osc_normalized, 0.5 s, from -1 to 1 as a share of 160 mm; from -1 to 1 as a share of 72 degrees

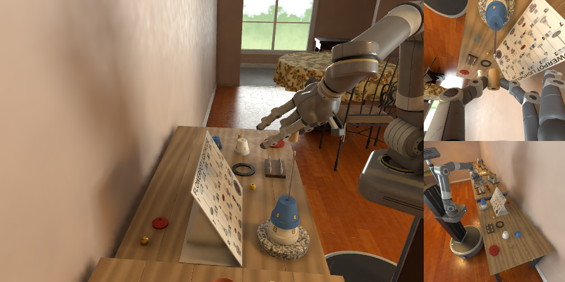R 333 375 403, 49 -34 -81, 58 82 1, 19, tips 0 -24 175, 30 108 170, 0 19 177, -30 94 176. Base. Camera 72 1185 759, 50 -75 -43, -83 -56 1

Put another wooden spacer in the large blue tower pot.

[-0.077, 0.033, -0.111, 0.000, 0.000, 0.000, 0.94, 0.000, 0.000, 0.000, 0.000, 0.000, 0.000, 0.000, 0.000, 0.000, 0.000, 0.000, 0.000, 0.000, 0.000, 0.000]
